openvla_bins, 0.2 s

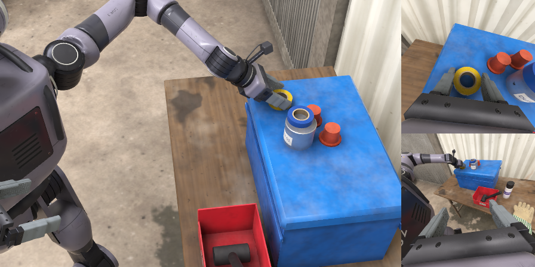R -288 126 951, 67 -12 73, 65 56 -51, 94. L 211 -100 1411, 77 34 54, 17 71 -68, 60. Camera 1960, -1 -68 -73

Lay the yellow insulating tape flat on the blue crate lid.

128 128 128 128 128 128 255 128 128 128 128 128 128 254
